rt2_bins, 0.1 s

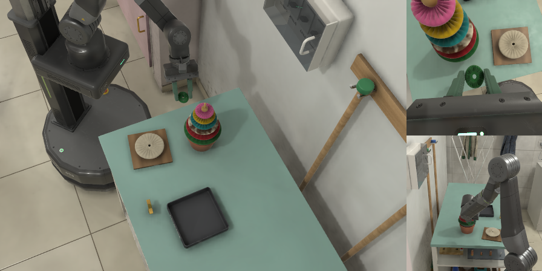R 510 -78 156, 28 -36 -89, -78 -63 1, 38. Base. Camera 887 -887 1454, -17 47 -87, 91 42 5

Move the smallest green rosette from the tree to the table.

0 128 128 109 128 128 128 170 128 128 128
